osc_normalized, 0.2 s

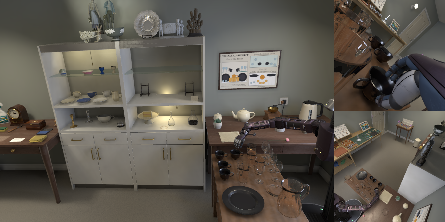R 609 -288 770, 22 30 -93, 55 75 38, 39, tips 13 13 105, 18 65 105, 3 66 105, -11 66 102, -23 68 92. Base. Camera 889 1542 1790, 17 -92 -35, -99 -16 -6

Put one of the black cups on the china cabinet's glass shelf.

[0.013, 0.012, -0.115, 0.000, 0.000, 0.000, 0.25, 0.000, 0.000, 0.000, 0.000, 0.000, 0.000, 0.000, 0.000, 0.000, 0.000, 0.000, 0.000, 0.000, -0.007, 0.000, 0.000, 0.000, 0.000]
